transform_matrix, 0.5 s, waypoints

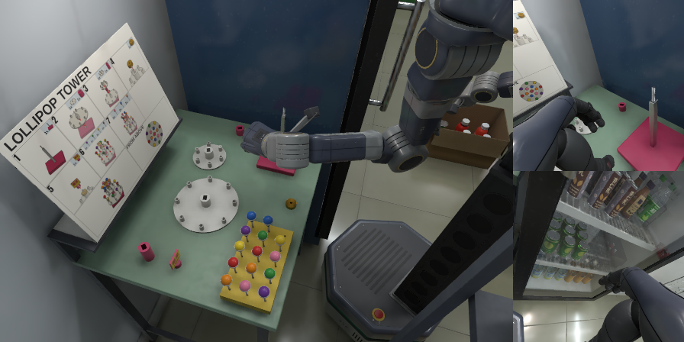R 201 -199 810, 0 0 -100, 100 0 0, 96, tips 15 -12 123, 21 106 124, 4 106 125, -13 107 122, -28 104 102. L 373 361 965, 22 -37 -90, -97 -16 -18, 42, tips 15 -18 124, 24 -75 125, 6 -75 126, -10 -40 66, -22 -39 60. Base. Camera -102 799 1652, 48 -41 -78, -66 -75 -1
right matrix: -0.005 1.000 -0.003 0.201 1.000 0.005 -0.002 -0.199 -0.002 -0.003 -1.000 0.810; gripper: 0.096; thumb: 0.015 -0.012 0.123; index: 0.021 0.106 0.124; middle: 0.004 0.106 0.125; ring: -0.013 0.107 0.122; little: -0.028 0.104 0.102
left matrix: 0.075 -0.972 0.224 0.373 -0.916 -0.156 -0.369 0.361 0.393 -0.178 -0.902 0.965; gripper: 0.042; thumb: 0.015 -0.018 0.124; index: 0.024 -0.075 0.125; middle: 0.006 -0.075 0.126; ring: -0.010 -0.040 0.066; little: -0.022 -0.039 0.060
base: 0.000 0.000 0.000

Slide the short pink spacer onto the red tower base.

right matrix: -0.005 1.000 -0.003 0.201 1.000 0.005 -0.003 -0.199 -0.003 -0.003 -1.000 0.811
left matrix: -0.015 -0.980 0.199 0.416 -0.902 -0.073 -0.425 0.362 0.431 -0.186 -0.883 0.969; gripper: 0.043; middle: 0.007 -0.076 0.125; little: -0.021 -0.039 0.060
